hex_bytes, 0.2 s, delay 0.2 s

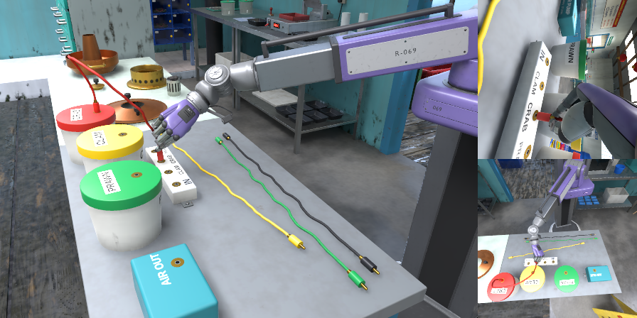R -204 440 898, -69 70 18, -25 0 -97, 0, tips 15 39 121, 16 57 121, 6 34 81, -9 30 73, -17 31 65. Base. Camera 521, 0 47 88, 100 0 0

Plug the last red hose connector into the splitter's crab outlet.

800800800800800800FFF7F37C181F7EC84781C7FB7F77DC8027F77E38058027E9800800800
